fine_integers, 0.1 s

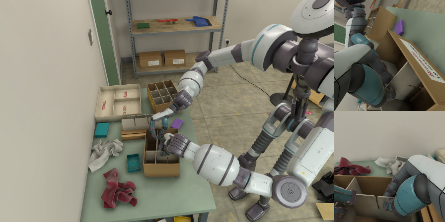R 667 -304 102, 42 44 -79, 80 -59 10, 0, tips 21 49 153, 29 66 154, 6 67 154. L 695 -190 104, 36 -27 -90, 52 85 -4, 0, tips 21 -48 152, 30 -66 154, 5 -66 153. Base. Camera 1051 493 1084, -36 -65 -67, -87 50 -1
66674,-30353,10212,-24763,-12993,-8995,0,2096,4884,15255,2879,6599,15403,645,6714,15441,69494,-18976,10378,7198,26042,-2289,0,2115,-4843,15247,2983,-6589,15444,527,-6618,15349,0,0,0

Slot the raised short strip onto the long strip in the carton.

66639,-30308,10208,-24694,-13022,-9065,0,2525,6991,14455,2876,5083,14724,604,6027,15095,69599,-19027,9839,7203,26045,-2270,0,2239,-6852,14449,2873,-5204,14905,602,-5894,15014,-3,-4,-1
